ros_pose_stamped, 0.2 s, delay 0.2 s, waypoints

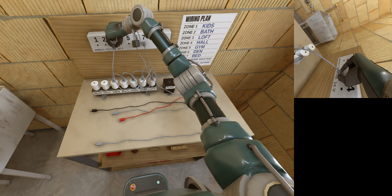R 732 74 289, 51 23 -83, -1 96 26, 2, tips 17 35 124, 16 58 126, 7 45 64, -10 43 56, -22 42 51. Base. Head -9 52. Camera 127 -13 584, 61 -9 -79, -15 -99 0
pose: {position: {x: 0.7324, y: 0.0738, z: 0.2889}, orientation: {x: 0.032, y: 0.956, z: 0.129, w: 0.262}}
gripper: {position: 0.0022}
thumb: {thumb_x: 0.0166, thumb_y: 0.0346, thumb_z: 0.1243}
index: {index_x: 0.0161, index_y: 0.0585, index_z: 0.1257}
middle: {middle_x: 0.0069, middle_y: 0.0452, middle_z: 0.0636}
ring: {ring_x: -0.0105, ring_y: 0.0427, ring_z: 0.0565}
little: {little_x: -0.0222, little_y: 0.0416, little_z: 0.0513}
base: {forward: 0.0000, left: 0.0000, turn_left: 0.000}
head: {pan: -0.152, tilt: 0.910}

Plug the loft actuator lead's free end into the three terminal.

pose: {position: {x: 0.7423, y: 0.0723, z: 0.2869}, orientation: {x: 0.034, y: 0.956, z: 0.128, w: 0.263}}
gripper: {position: 0.0000}
thumb: {thumb_x: 0.0176, thumb_y: 0.0609, thumb_z: 0.1133}
index: {index_x: 0.0209, index_y: 0.0316, index_z: 0.1129}
middle: {middle_x: 0.0069, middle_y: 0.0452, middle_z: 0.0634}
ring: {ring_x: -0.0104, ring_y: 0.0427, ring_z: 0.0558}
little: {little_x: -0.0213, little_y: 0.0416, little_z: 0.0513}
base: {forward: 0.0003, left: 0.0002, turn_left: 0.000}
head: {pan: -0.166, tilt: 0.904}
